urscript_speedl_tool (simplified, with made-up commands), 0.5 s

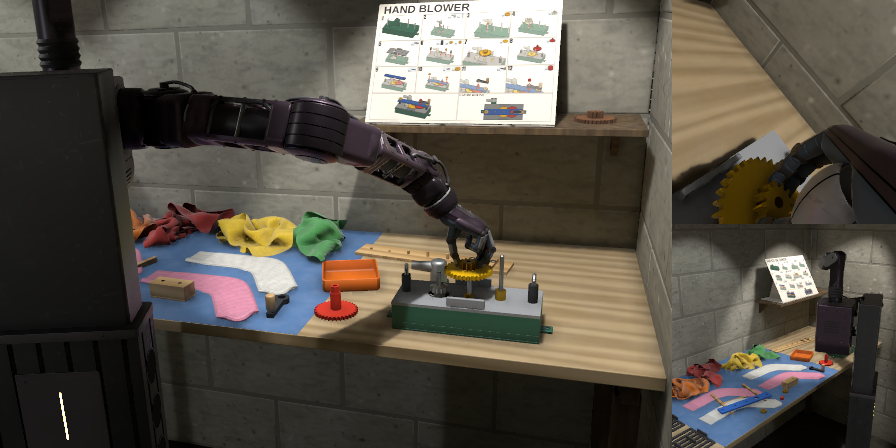R 234 451 1212, 1 100 1, 100 -1 -5, 24, tips 13 19 104, 20 54 105, 5 57 105, -8 36 47, -18 35 43. Base. Camera 579, -1 29 96, 100 4 0

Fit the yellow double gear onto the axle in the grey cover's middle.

speedl(in_tool([-0.002, 0.006, 0.021, 0.00, 0.00, 0.00]), a=5)
rq_move(227)
set_thumb([0.000, 0.000, 0.000])
set_index([0.000, 0.000, 0.000])
set_middle([0.000, 0.000, 0.000])
set_ring([0.000, 0.000, 0.000])
set_little([0.000, 0.000, 0.000])
set_base([0.000, 0.000, 0.000])
